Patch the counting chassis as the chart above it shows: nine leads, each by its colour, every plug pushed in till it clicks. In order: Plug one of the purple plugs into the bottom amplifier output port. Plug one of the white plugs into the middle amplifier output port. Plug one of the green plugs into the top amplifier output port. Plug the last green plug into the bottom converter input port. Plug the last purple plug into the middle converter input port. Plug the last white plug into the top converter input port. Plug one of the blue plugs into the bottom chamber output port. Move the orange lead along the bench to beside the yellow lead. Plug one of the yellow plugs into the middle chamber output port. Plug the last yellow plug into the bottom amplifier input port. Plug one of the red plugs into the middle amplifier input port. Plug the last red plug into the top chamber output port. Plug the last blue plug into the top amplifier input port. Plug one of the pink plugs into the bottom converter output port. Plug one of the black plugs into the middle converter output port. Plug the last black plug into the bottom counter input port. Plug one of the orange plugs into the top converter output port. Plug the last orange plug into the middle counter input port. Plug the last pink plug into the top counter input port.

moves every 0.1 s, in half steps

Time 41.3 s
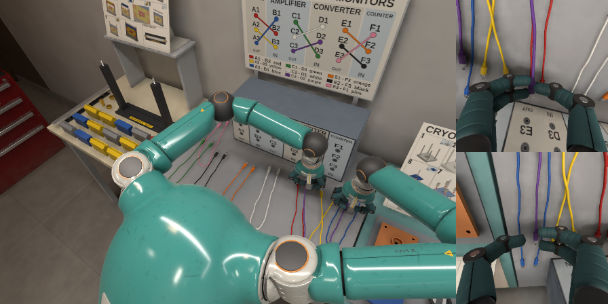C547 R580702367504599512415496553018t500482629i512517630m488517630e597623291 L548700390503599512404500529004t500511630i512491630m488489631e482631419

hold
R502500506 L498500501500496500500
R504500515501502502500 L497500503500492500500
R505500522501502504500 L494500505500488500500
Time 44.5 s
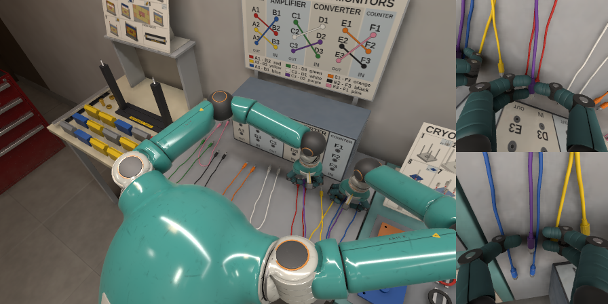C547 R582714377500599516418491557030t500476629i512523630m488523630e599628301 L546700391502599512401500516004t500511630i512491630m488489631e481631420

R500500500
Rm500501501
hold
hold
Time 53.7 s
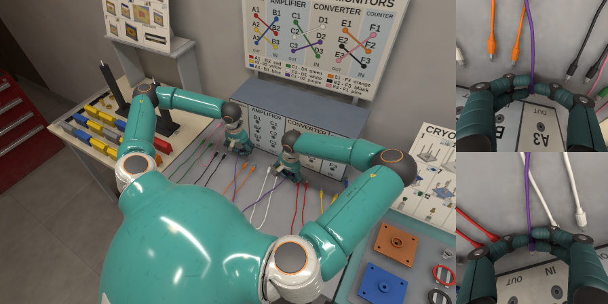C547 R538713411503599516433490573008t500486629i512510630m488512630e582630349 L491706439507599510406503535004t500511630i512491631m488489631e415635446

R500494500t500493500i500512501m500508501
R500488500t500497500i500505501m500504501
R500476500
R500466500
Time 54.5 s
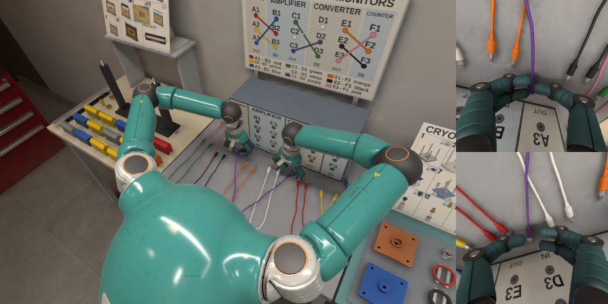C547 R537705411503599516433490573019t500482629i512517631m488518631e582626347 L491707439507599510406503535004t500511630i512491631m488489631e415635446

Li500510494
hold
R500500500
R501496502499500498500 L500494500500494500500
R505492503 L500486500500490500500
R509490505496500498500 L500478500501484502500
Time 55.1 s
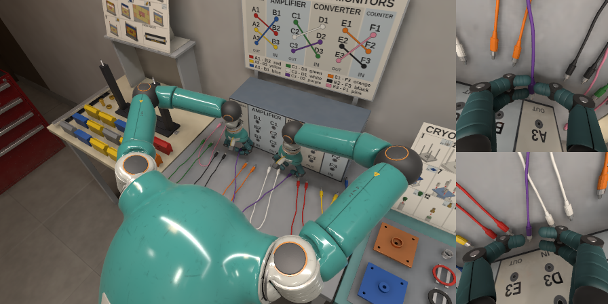C547 R538704411503599515433491573019t500482629i512517631m488518631e582625347 L491705439506599511405503530004t500511630i512491631m488489631e415634446

R512488505495502497500 L500474500501480504500
R509488505 L502476499501482504500
R507490505497500497500 L502482499501486502500
R504496502 L500492500500492500500
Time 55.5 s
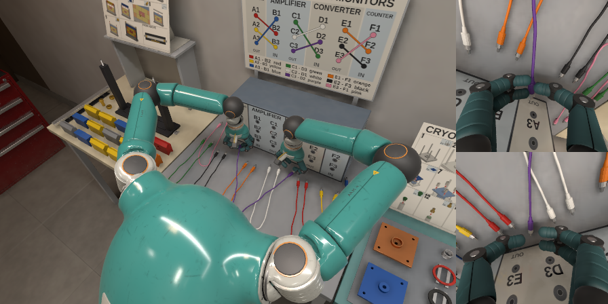C547 R540701412506599512433495574019t500482629i512517631m488518631e581624348 L491700439503599512402501518004t500511630i512491631m488489631e417632446

hold
hold
hold
hold
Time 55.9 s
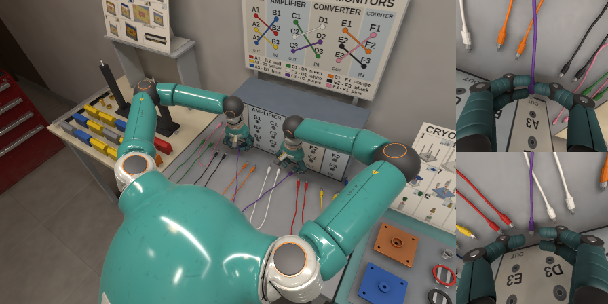C547 R540701412506599512433495574019t500482629i512517631m488518631e581624348 L491700439503599512401501517004t500511630i512491631m488489631e417632446

hold
hold
hold
hold
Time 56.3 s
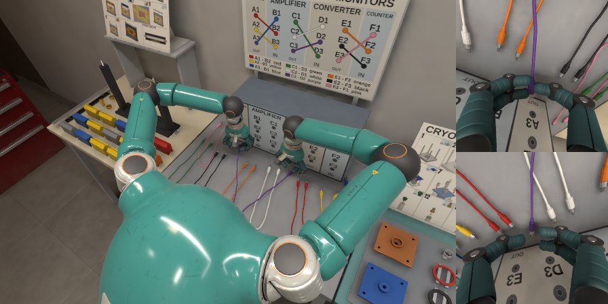C547 R540701412506599512433495574019t500482629i512517631m488518631e581624348 L491700439503599512402501517004t500511630i512491631m488489631e417632446

hold
hold
hold
hold
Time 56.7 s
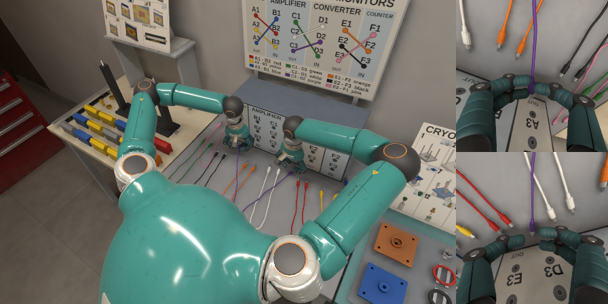C547 R540701412506599512433495574019t500482629i512517631m488518631e581624348 L491700439503599512402501517004t500511630i512491631m488489631e417632446

hold
hold
R501508502500502500500
R501520502499506498500
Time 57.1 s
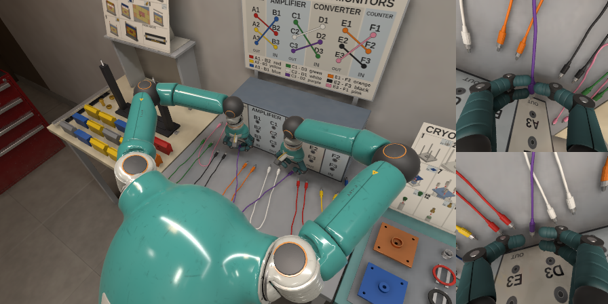C547 R540702412506599512433495574019t500482629i512517631m488518631e581624348 L491700439503599512402501517004t500511630i512491631m488489631e417632446

R500532503499508498500
R498540504499508498500e491516515
R500540503499506498500e490516516
R500536500t500505500i500496500m500496500e495514509
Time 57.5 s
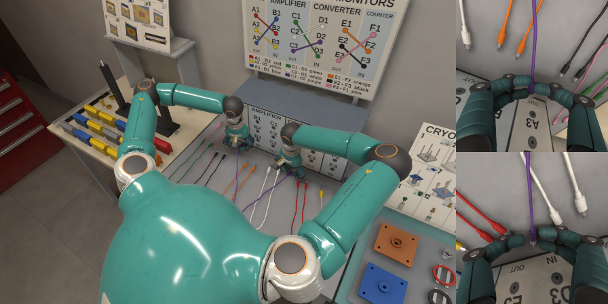C547 R540711413508599510438497578019t500482629i512517631m488518631e579628351 L491700439503599512402501517004t500511630i512491631m488489631e417632446

R500526500i500495500m500495500
R500514500t500505500i500495500m500495500
R502512499t500503501i500495500m500495500
Rt500502501i500495500m500495500
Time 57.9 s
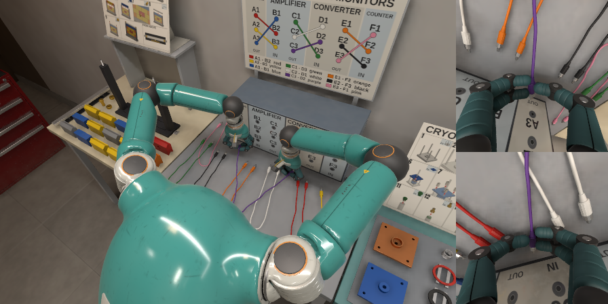C547 R540713413508599511438497578006t500488629i512512631m488512631e579629352 L491700439503599512402501517004t500511630i512491631m488489631e417632446

R504510499t500502501i500495500m500495500
Rt500498501i500495500m500499500
R502508499t500501499i500498499m500497498
Rt500505497i500496498m500494497
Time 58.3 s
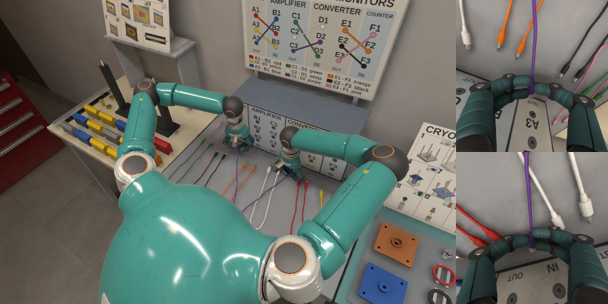C547 R540714413508599511438496578005t500488629i512508630m488511631e579630352 L491700439503599512402501517004t500511630i512491631m488489631e417632446

R503500497t500503498i500498498m500496498
R503492497t500504499i500498499
R502476499t500504498
R500462500t500505498i500497499m500495498 L500498500
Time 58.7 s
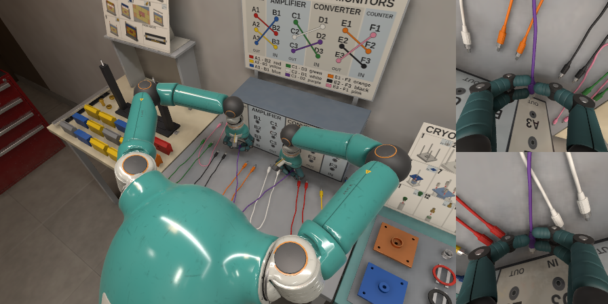C547 R540711413508599511438496578005t500488629i512508630m488511631e579629352 L491700439503599512402501517004t500511630i512491631m488489631e417632446

R500464500
R500476500t500506497i500496498m500494497
R500488500
Rt500507496i500495497m500493496
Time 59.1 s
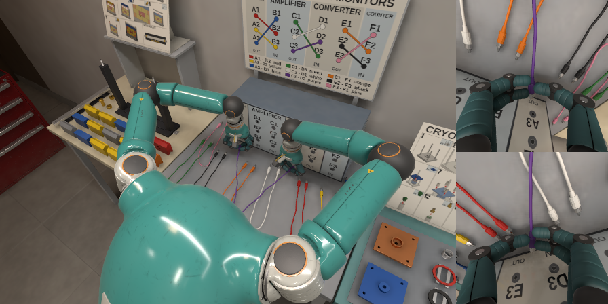C547 R540706413508599511438496578004t500488630i512508630m488511631e580626350 L491700439503599512402501517004t500511630i512491631m488489631e417632446

hold
Rt500508495i500494497m500492496
R498500501
R490498510500496500500t500509494i500493496m500491495 L495500504500502500500
R476494522499490498500 L489500506500506500500
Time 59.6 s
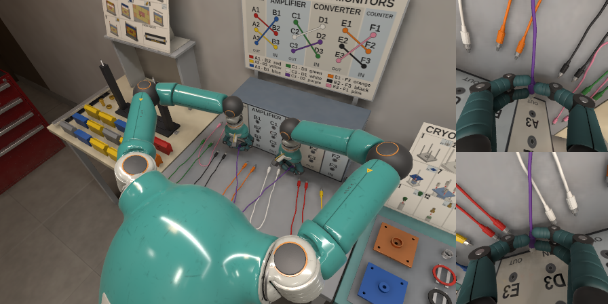C547 R539705414508599511436497577004t500488630i512508630m488511631e579626351 L490700439503599512402501519004t500511630i512491631m488489631e417632446

R456490538499482498500 L479500512499512498500
R441486551499476498500t500511493i500492495m500490494e448498550 L473500517499514498500
R434486559497474497500e438496553 L470500520500516497500
R437486556497474497500 L471500518500516497500
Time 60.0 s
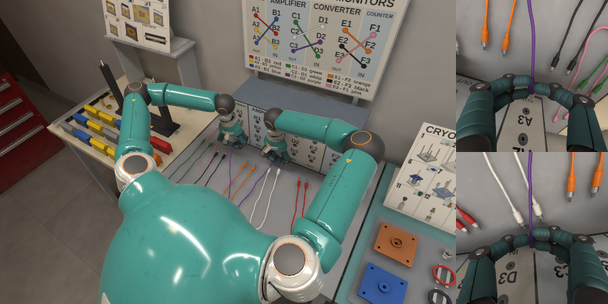C547 R526703425508599510423499564004t500488630i512508630m488511631e568626361 L485700443506599511404502529004t500511630i512491631m488489631e409631445

R450490543499478498500t500512492i500491495m500489494 L479500515499512498500
R469492528500486500500 L488500510499508498500
R486498514500494500500t500513491i500490494m500488493 L494500505500504500500
hold
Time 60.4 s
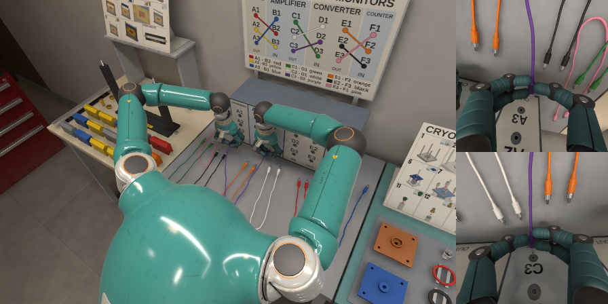C547 R520701431507599510418500557004t500488630i512508631m488511631e560627367 L482700445507599510406503534004t500511630i512491631m488489631e405631444

hold
R502500499t500514490i500489493m500487492
Lt500487490i500510493
R501498502
R504498505
R506498508502500499500
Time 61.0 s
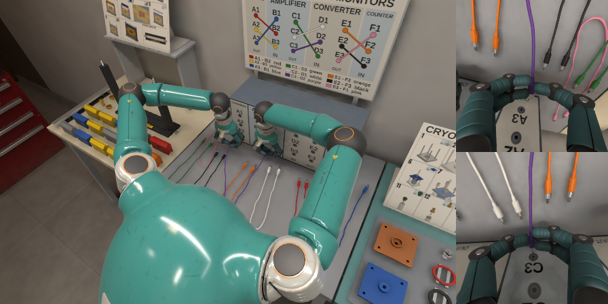C547 R521701431507599510418500557004t500488630i512508630m488511631e560627367 L482700445507599510406503534004t500511630i512491631m488489631e405631444

R508500509
R507500512
R507500512
R509498511
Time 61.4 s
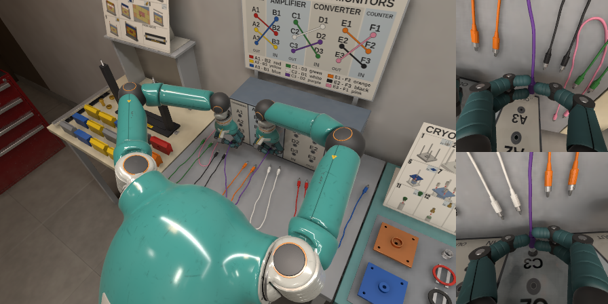C547 R522701433508599510418500557004t500488630i512508630m488511631e560628368 L482700445507599510406503534004t500511630i512491631m488489631e405631444

R510498512
R513500515
R515500519
R515500519
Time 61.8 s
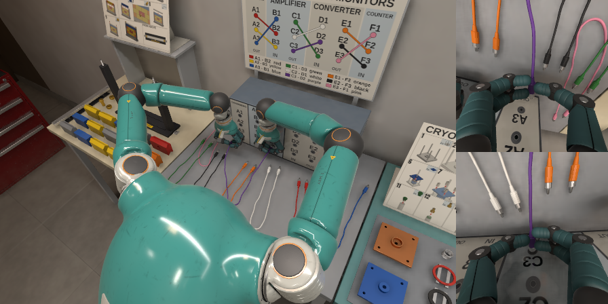C547 R523701434508599510418501557004t500488630i512508630m488511631e559629368 L482700444507599511406503534004t500511630i512491631m488489631e405631444

R514500517 L501502502
R511498514
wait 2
R510498512t500513492i500491494m500488494
R509498511t500506496i500498497m500495497
R508498509t500498499i500505499m500502499
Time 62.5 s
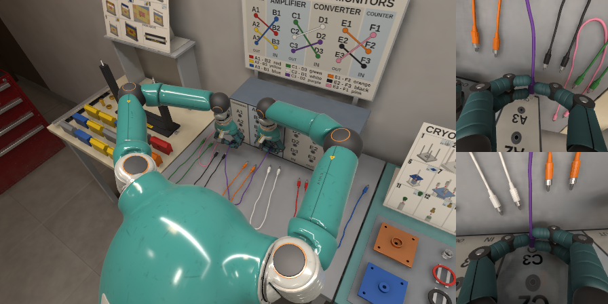C547 R523701435508599510418501557004t500488630i512508631m488511631e559629368 L482700444507599510406503534004t500511630i512491631m488489631e405631444

R505498506t500495500i500508500m500505500
R500498497t500494500i500508500m500506499
R498494494i500507501m500504500
R496486488t500497500m500503500 L503502497
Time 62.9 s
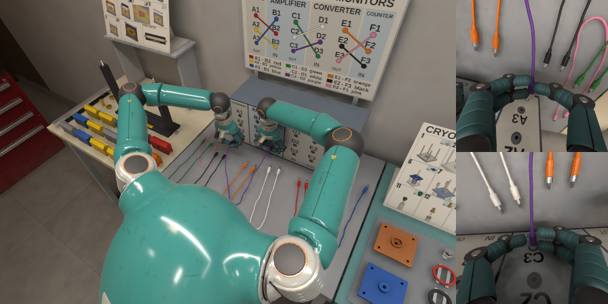C547 R524700435508599511418500557016t500483629i512516630m488516630e560629368 L482700445507599510406503534004t500511630i512491631m488489631e405631444

R498476481e510476490 L506506495
R507470468501500502500 L520516489
R517472458 L533528483
R523482455 L540540486
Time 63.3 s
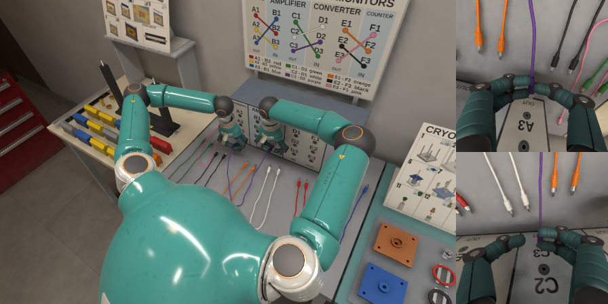C547 R524695430507599511418500557018t500482629i512517630m488517630e565623363 L485702443507599510406503534004t500511630i512491631m488489631e409633445

R524490463 L540546496500502500500e545522507
R515496477 L529544507
R505498491 L517534515
R502500499 L506526511
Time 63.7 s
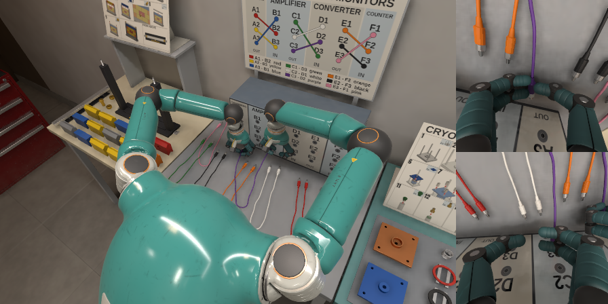C547 R528693423507599511418499557018t500482629i512517630m488517630e570622359 L493713443507599510406503535004t500511630i512491631m488489631e417638446

R500500500 L502516506t500490493i500508495m500510495
L500508503t500496498i500503499m500503499
Lt500501500i500499500m500499500
Lt500502500i500498500m500498500
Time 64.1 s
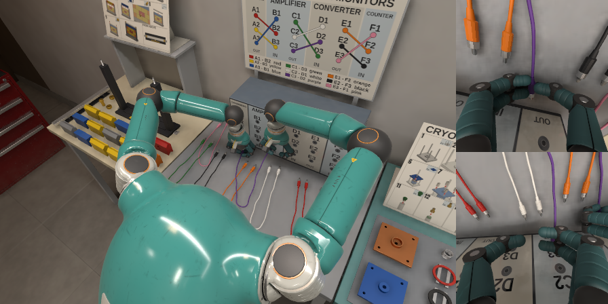C547 R528693423507599511418500557018t500482629i512517630m488517630e570622359 L493714444507599510406503535005t500511630i512491631m488489631e417639446

L500502500t500504500i500496500m500496500
Lt500505500i500495500m500495500
Lt500506500i500493500
Lt500504500i500495500m500497500
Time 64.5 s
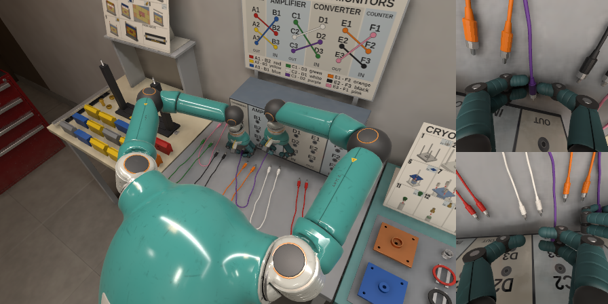C547 R528693423507599511418500557018t500482629i512517630m488517630e569622359 L493715444507599510406503535014t500516630i512486631m488484631e417639446

Lt500502500
hold
hold
hold
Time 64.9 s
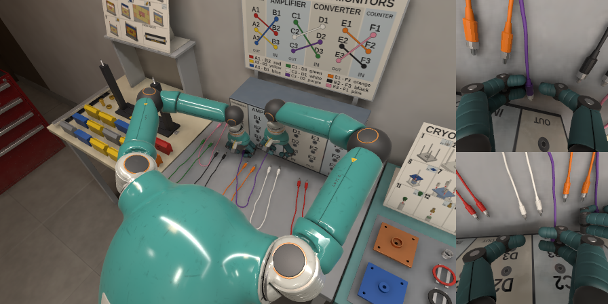C547 R528693423507599511418500557018t500482629i512517630m488517630e569622359 L493715444507599510406503535018t500518630i512483631m488483631e417639446

hold
L500494500
L500486500
L500474500
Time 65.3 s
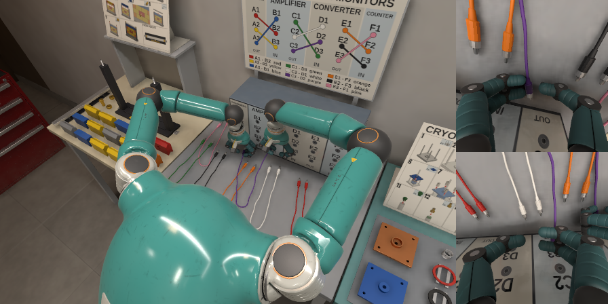C547 R528693423507599511418500557018t500482629i512517630m488517630e569622359 L493713444507599510406503535018t500518630i512483631m488483631e417639446

L500466500
L500468500
L500474500
hold
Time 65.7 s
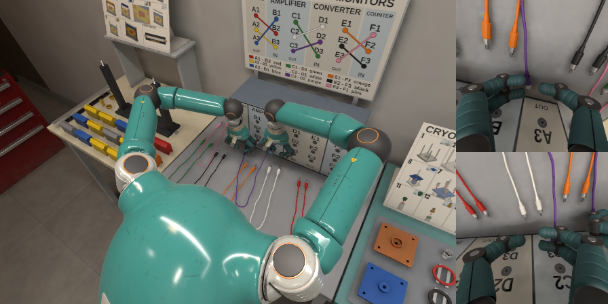C547 R528693423507599511418500557018t500482629i512517630m488517630e569622359 L493707444507599510406503535018t500518630i512483631m488483631e416636446

L500496500
hold
hold
hold
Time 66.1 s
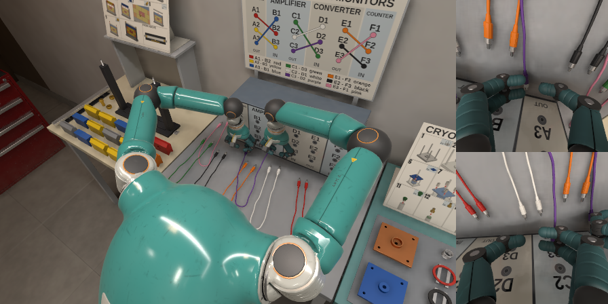C547 R528693423507599511418500557018t500482629i512517630m488517630e569622359 L493706444507599510406503535018t500518630i512483631m488483631e416636446

hold
hold
hold
hold
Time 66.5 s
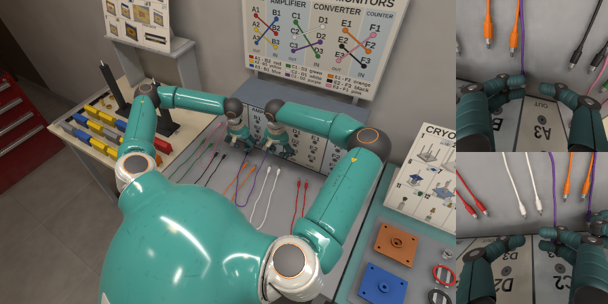C547 R528693423507599511418500557018t500482629i512517630m488517630e569622359 L493706444507599510406503535018t500518630i512483631m488483631e416636446

hold
hold
hold
hold
